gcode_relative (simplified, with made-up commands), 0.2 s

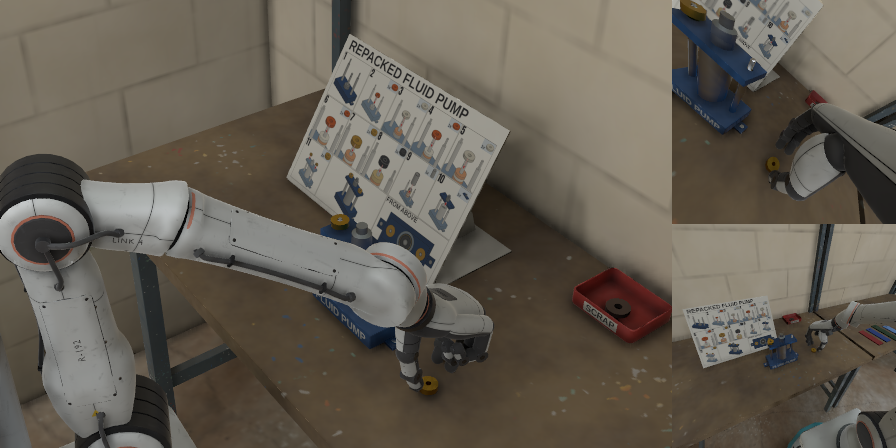R 506 -58 48, 1 1 -100, 97 24 1, 42, tips 22 35 176, 34 98 178, 9 99 178, -14 57 94, -31 55 85. Base. Camera -153 -884 1104, 41 68 -60, 86 -52 0

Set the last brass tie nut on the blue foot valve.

G91 G1 X-0.1 Y1.5 Z-15.5
